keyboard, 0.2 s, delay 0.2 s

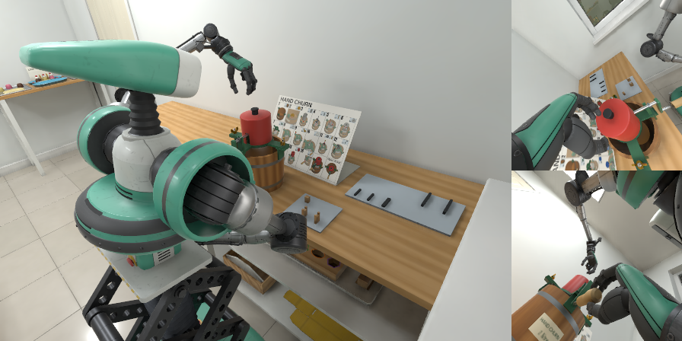R -179 515 825, 61 0 79, -21 -97 16, 22, tips 16 29 124, 24 66 125, 6 64 125, -10 43 56, -22 42 51. L -74 286 1049, 4 100 2, -86 2 50, 43, tips 15 -18 124, 23 -75 125, 6 -76 126, -10 -40 66, -22 -39 59. Base. Camera 669, -5 52 86, 100 9 0

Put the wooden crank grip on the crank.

R> d4 w5 x15 middle 0 1 0
